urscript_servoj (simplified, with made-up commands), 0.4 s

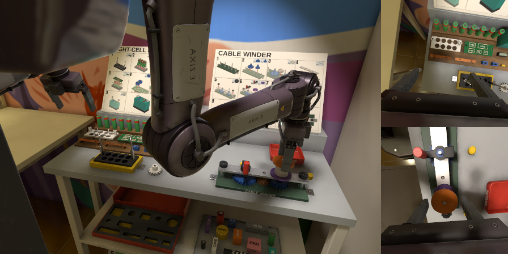R joints -2 -5 43 102 -12 -98 62, 346 -448 100, 0 0 -100, 100 -5 0, 70. L joints -20 1 -2 127 0 -87 2, 408 218 184, 34 0 -94, 0 -100 0, 110. Torso joints 882. Base. Camera -238 -291 457, 89 16 -43, 19 -98 1
right: servoj([-0.0401, -0.0798, 0.7493, 1.7880, -0.2137, -1.7055, 1.0833])
right: rq_move(93)
left: servoj([-0.3534, 0.0191, -0.0273, 2.2230, 0.0068, -1.5178, 0.0270])
left: rq_move(0)
set_torso([0.882])
set_base([0.000, 0.000, 0.0000])

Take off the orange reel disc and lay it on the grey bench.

right: servoj([-0.0394, -0.0779, 0.7475, 1.7845, -0.2125, -1.7068, 1.0843])
right: rq_move(214)
